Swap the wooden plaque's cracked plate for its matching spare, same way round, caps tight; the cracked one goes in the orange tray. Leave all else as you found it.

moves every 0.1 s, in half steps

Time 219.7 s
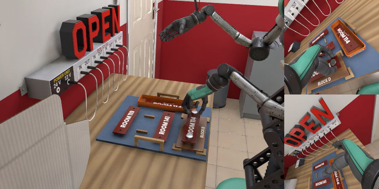C527 R539583565450539423428530563096t515488623i521606624m504606625r487607622l472604602e654602575 L562647493501600500599499487031t515476624i524429625m506430625r490460566l478461559e624608412

L500496500501384502500i500509500m500504500
L498496501499400503500t500496500i500504500m500504500
L498496501499422503500t500496500i500503500m500504500
L500498500499456503500t500496500i500499500
L499498498t500498499i500501500m500501499
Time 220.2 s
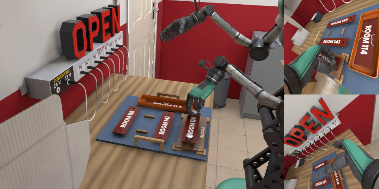C527 R539583565450539423428531563096t515488623i521606624m504606625r487607622l472604602e654602575 L562646494500600500586500551020t515471625i524436625m506435626r490460566l478461559e631613436

Lt501493498i499504499m500503498r500500498l501500498
Lt501488496i499506498m500505497r500500497
L499498498500506500500t501492498i499503499m500503499l501500497
L499498498500528500500t500492498i499504499m500504499r500500497e492498463
L499498498500558500500r500500497l500500498
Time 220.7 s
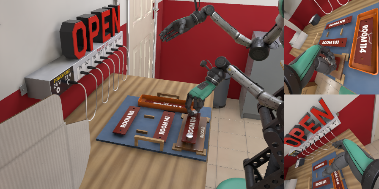C527 R539583565450539423428531563096t515488623i521606624m504606625r487607622l472604602e654602575 L562646494500600499592500539018t516470624i523437625m506436625r490460562l479461556e630613433

L499500498500588500500t500491498i500505499m500505499r500500497l500500498
L499500498500608500500t500489497i500505499r500500497l500500498e471476383
L499500498502616499500t500487496m500505498l500499498
L499500498502618499500r500499498l500499498
L497498499502620499500i499505498r499499498l500499498
